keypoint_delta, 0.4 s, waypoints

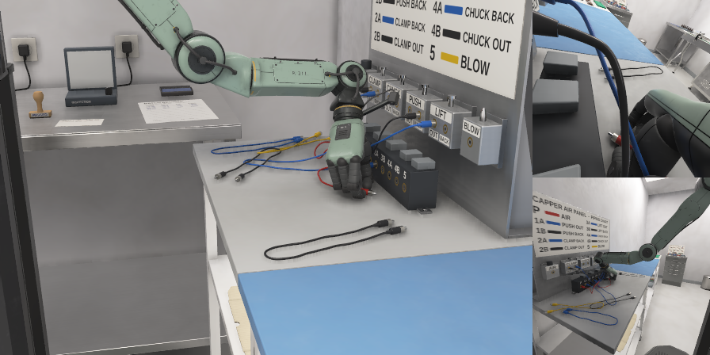R 207 478 1307, 27 96 -5, -42 7 -91, 9, tips 22 36 129, 23 76 131, 8 52 89, -14 48 79. Base. Camera 477, 0 32 95, 100 1 0

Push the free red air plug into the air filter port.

R500501500496501491504499507t500505499i502491500m500500500r500501499 B500500500
